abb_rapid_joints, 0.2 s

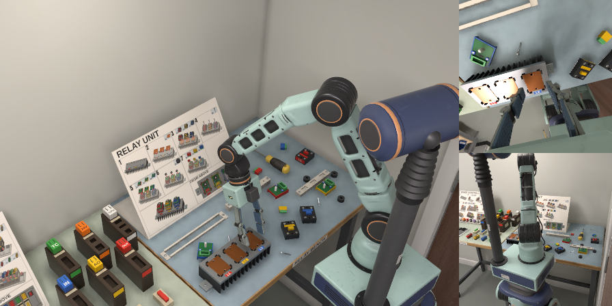R joints -28 26 -1 115 9 59 15, 323 190 90, -34 -4 -94, 11 -99 0, 56. Torso joints 365. Base. Camera -496 985 1382, 58 -49 -65, -62 -78 4
MoveAbsJ [-28.2,25.6,-1.1,114.5,8.7,59.1,15.2], vmax, fine, tool0;
g_MoveTo 55.7;
Set_torso [364.9];
Set_base [0.0,0.0,0.0];

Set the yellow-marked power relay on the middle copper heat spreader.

MoveAbsJ [-27.5,23.9,-0.7,115.5,6.0,59.9,10.7], vmax, fine, tool0;
g_MoveTo 69.7;
